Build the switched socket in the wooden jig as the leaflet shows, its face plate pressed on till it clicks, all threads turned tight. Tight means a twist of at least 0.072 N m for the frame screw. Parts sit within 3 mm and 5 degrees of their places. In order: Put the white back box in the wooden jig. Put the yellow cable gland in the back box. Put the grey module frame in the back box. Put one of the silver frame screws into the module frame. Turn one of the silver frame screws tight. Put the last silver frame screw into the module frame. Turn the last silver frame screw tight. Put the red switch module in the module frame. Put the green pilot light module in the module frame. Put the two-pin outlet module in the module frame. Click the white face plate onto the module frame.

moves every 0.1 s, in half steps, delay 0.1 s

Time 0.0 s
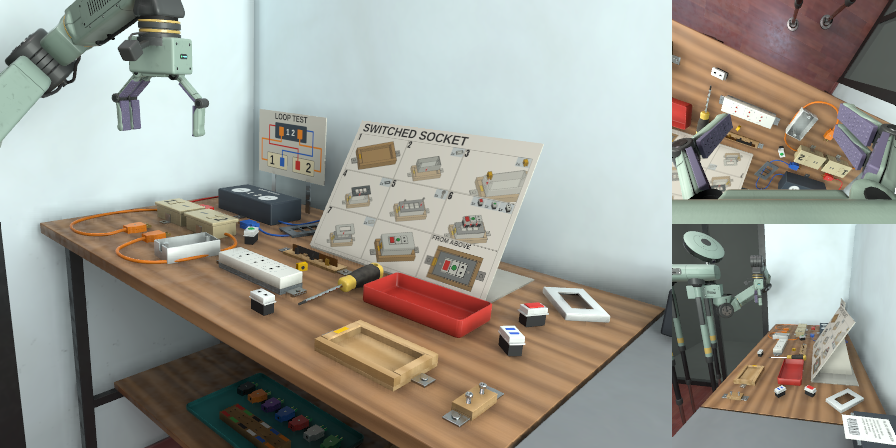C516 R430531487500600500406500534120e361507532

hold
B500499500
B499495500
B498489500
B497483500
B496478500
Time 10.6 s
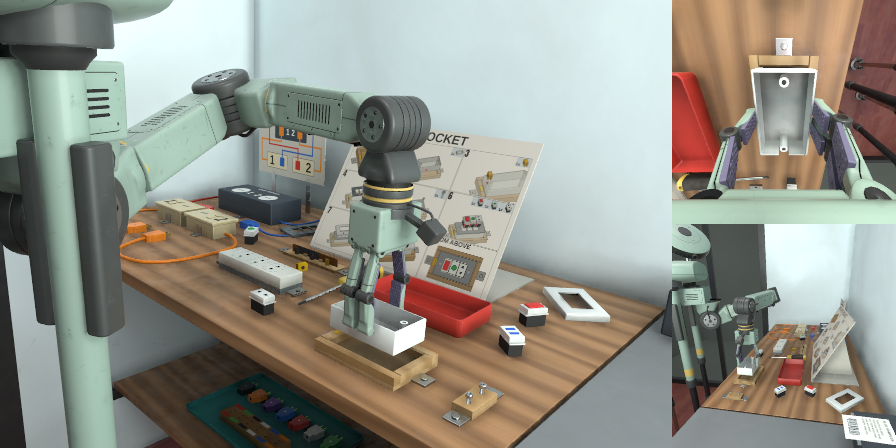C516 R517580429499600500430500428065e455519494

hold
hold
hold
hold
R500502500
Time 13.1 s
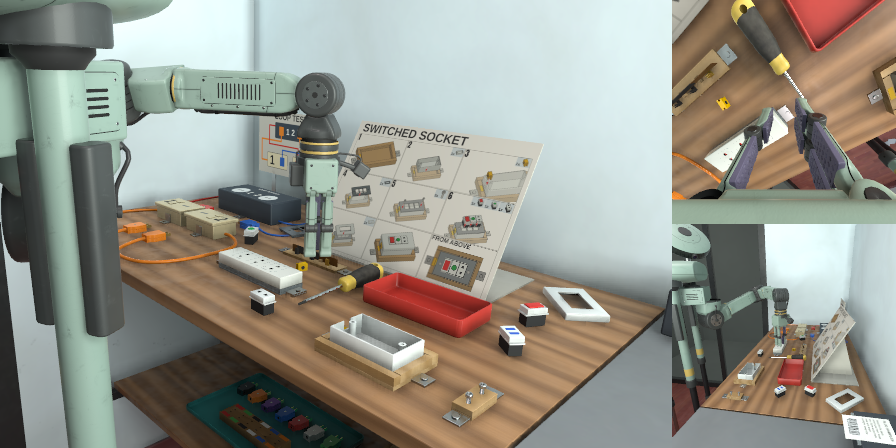C516 R491575492500600499528499404028e401518498

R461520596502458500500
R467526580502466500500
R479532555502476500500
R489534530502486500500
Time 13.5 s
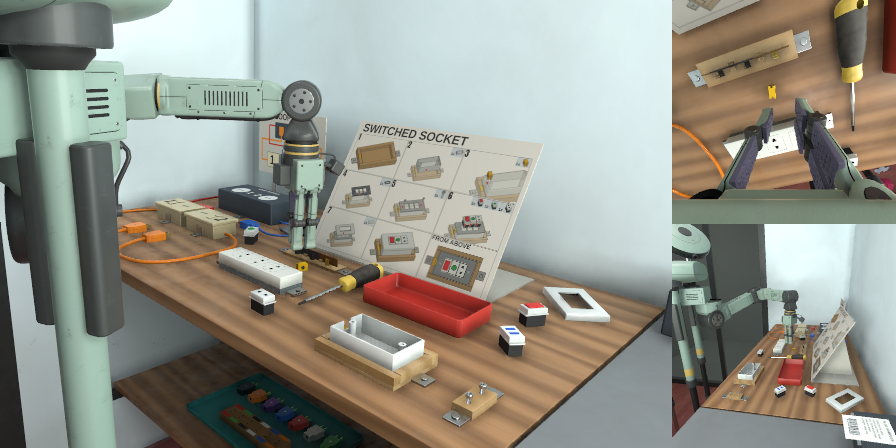C516 R484580509500600499551499414028e394521497

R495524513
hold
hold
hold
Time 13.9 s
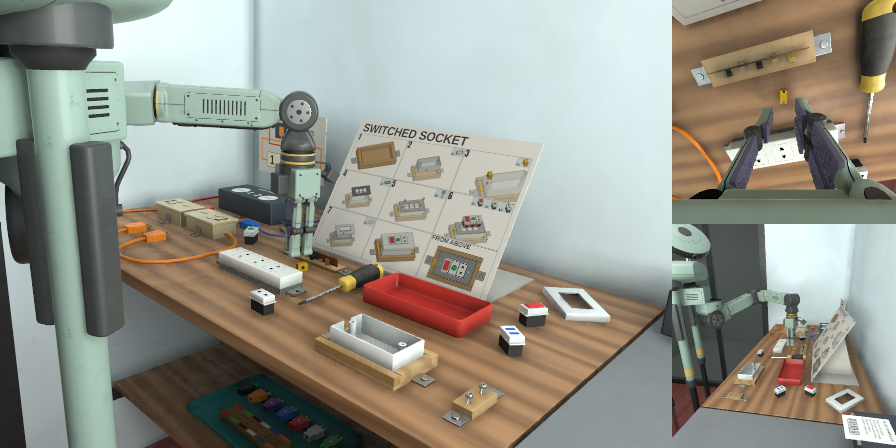C516 R483583511500600500554500416028e394523498

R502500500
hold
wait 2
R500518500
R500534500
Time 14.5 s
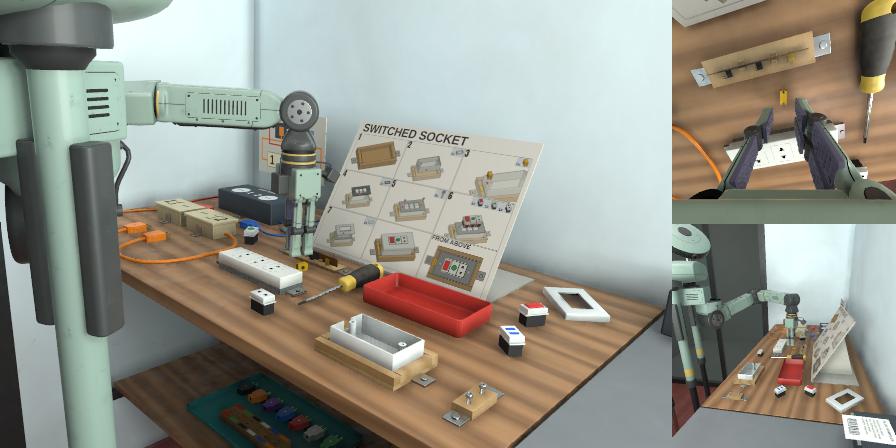C516 R483583511500600500554500416028e394522498

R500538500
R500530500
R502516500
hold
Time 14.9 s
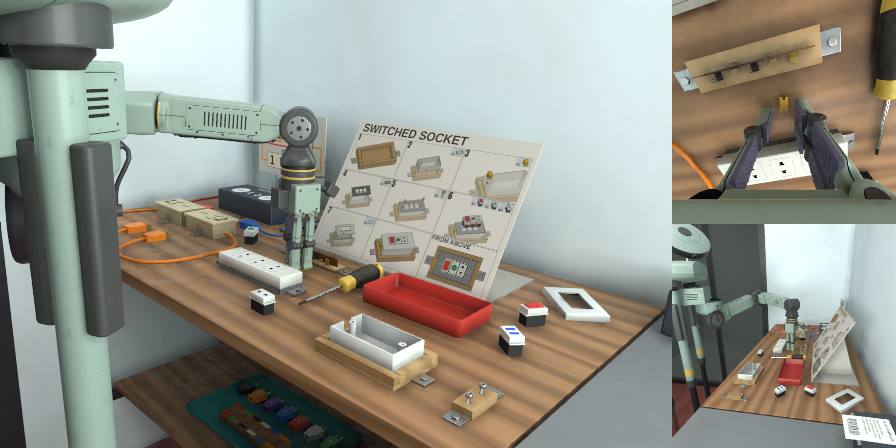C516 R484590511500600500553500415028e394526499

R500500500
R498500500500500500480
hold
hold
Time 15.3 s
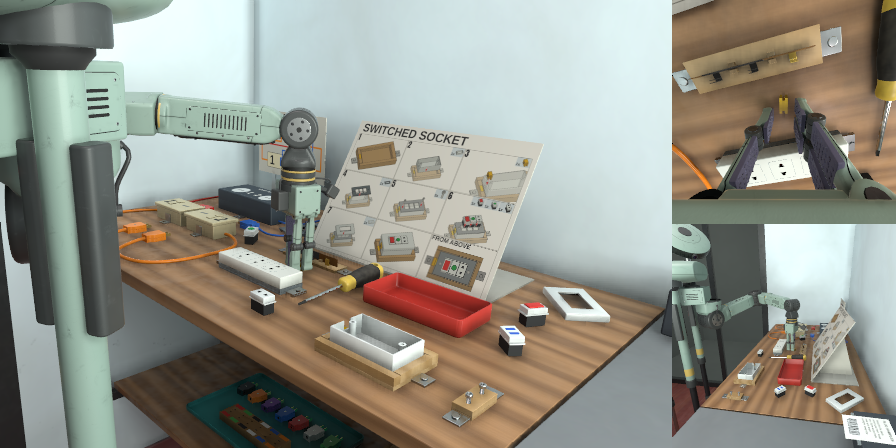C516 R483591511500600500553500416024e394526499

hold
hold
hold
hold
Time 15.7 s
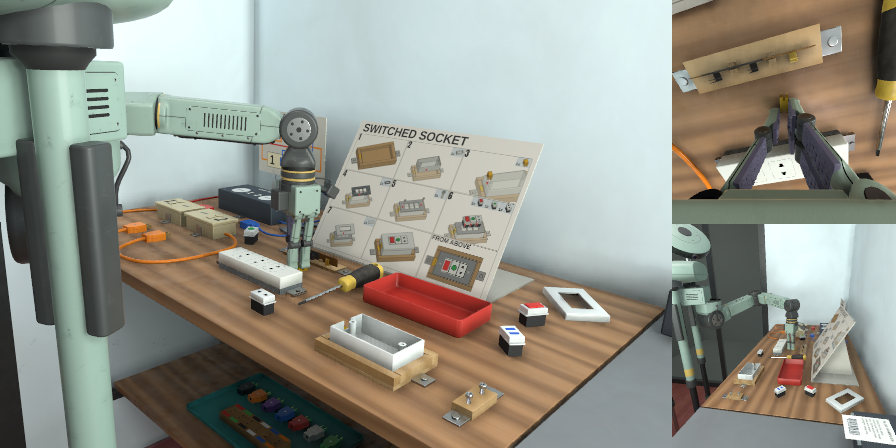C516 R483590511500600500553500415009e394526498

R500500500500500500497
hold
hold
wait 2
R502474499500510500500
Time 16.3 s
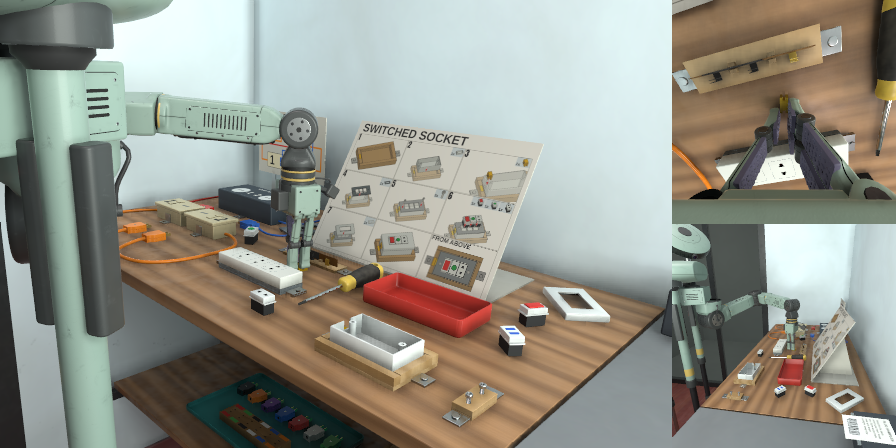C516 R483590511500600500553500415009e394526498

R504446493500524500500
R510430476500548500500
R516430457500570500500
R522446442500582500500
